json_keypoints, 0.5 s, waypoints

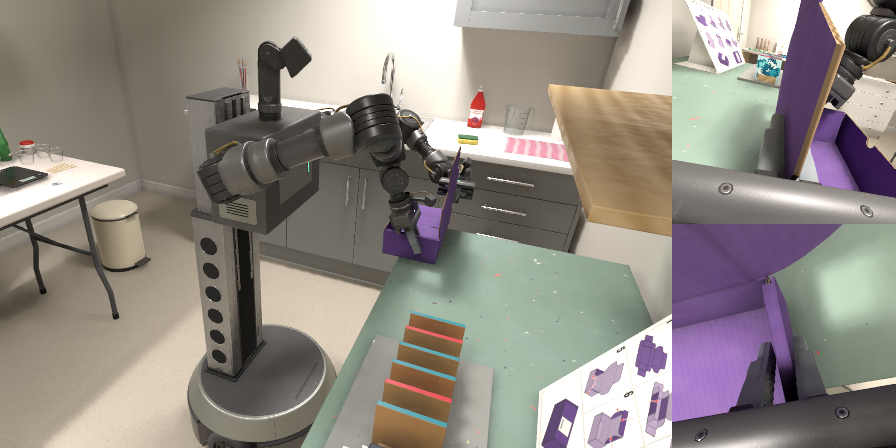R 507 -4 899, 43 2 -90, 1 -100 -2, 18. L 560 202 978, 0 -100 3, -100 0 -1, 3. Base. Camera 651 -1079 1491, -30 84 -45, 93 36 5
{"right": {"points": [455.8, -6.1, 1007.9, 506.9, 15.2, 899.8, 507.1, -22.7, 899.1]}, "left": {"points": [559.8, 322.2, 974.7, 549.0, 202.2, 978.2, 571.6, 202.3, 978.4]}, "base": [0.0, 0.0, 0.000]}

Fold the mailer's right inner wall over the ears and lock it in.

{"right": {"points": [457.4, -6.5, 1003.8, 508.4, 3.9, 895.2, 508.5, -16.6, 895.2]}, "left": {"points": [560.1, 321.7, 972.5, 550.2, 201.7, 976.2, 570.2, 201.7, 976.3]}, "base": [0.0, 0.0, 0.001]}
